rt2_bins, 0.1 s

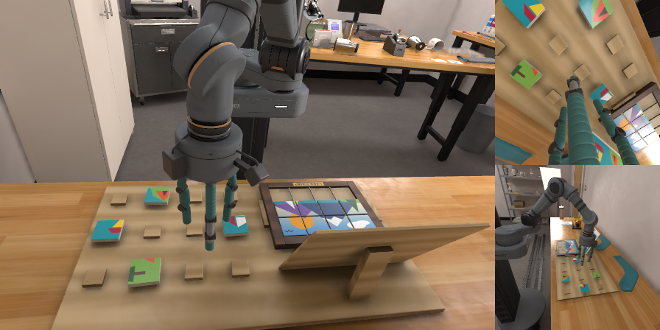R 529 -112 71, -2 0 -100, -100 -3 2, 72. Base. Camera 931 -130 483, -81 16 -56, 14 99 8

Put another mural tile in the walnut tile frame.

0 136 111 127 129 128 129 112 128 128 128
